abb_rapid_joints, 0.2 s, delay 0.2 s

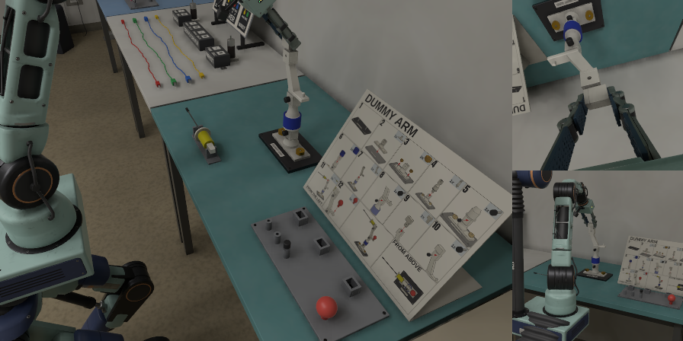R joints -28 20 -10 77 -13 45 24, 686 170 330, 64 -2 -77, 0 100 -2, 37. Torso joints 217. Base. Camera 203 -707 716, 32 70 -64, 91 -41 0
MoveAbsJ [-27.6,20.5,-10.4,77.4,-13.1,45.4,24.4], vmax, fine, tool0;
g_MoveTo 36.7;
Set_torso [216.5];
Set_base [0.0,0.0,0.0];

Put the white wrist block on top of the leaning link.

MoveAbsJ [-27.6,20.5,-10.4,78.0,-13.2,44.8,24.7], vmax, fine, tool0;
g_MoveTo 27.5;
Set_base [0.1,0.1,0.0];
